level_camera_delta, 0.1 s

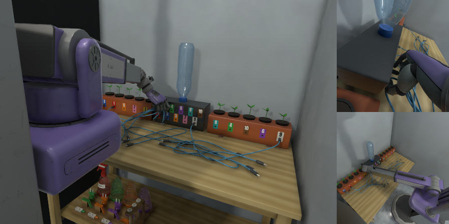R -19 367 1195, 14 95 28, 85 3 -53, 19, tips 13 22 113, 16 76 113, 6 35 82, -9 30 73, -18 31 65. Base. Camera 444, 1 30 96, 100 -5 0

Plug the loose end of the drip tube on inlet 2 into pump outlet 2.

R498500498500500500525t502480499i499511501m500501504r500502505l500501504 B500500500
